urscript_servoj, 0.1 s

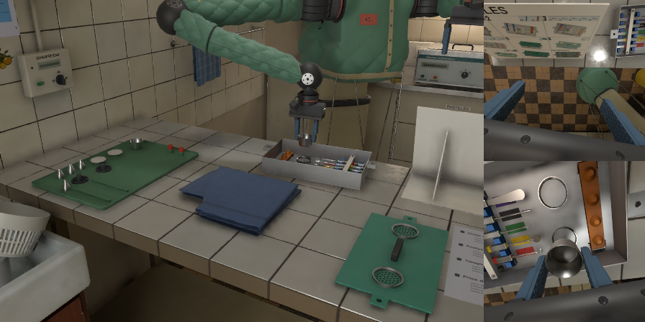R joints 80 82 -111 141 -117 72 100, 426 -370 91, 0 0 -100, -59 -81 0, 48. L joints 93 31 -82 114 -84 98 -151, 656 4 397, 0 0 -100, -81 -59 0, 110. Torso joints 857. Base. Camera 1707 -849 589, -90 18 -40, 20 98 0
servoj([1.3900, 1.4272, -1.9383, 2.4572, -2.0349, 1.2565, 1.7444]) # right
rq_move(143) # right
servoj([1.6275, 0.5487, -1.4291, 1.9895, -1.4634, 1.7056, -2.6281]) # left
rq_move(0) # left
set_torso([0.857])
set_base([0.000, 0.000, 0.0000])

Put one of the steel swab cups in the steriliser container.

servoj([1.4008, 1.4247, -1.9562, 2.4538, -2.0389, 1.2497, 1.7460]) # right
rq_move(166) # right
servoj([1.6268, 0.5489, -1.4294, 1.9883, -1.4637, 1.7052, -2.6295]) # left
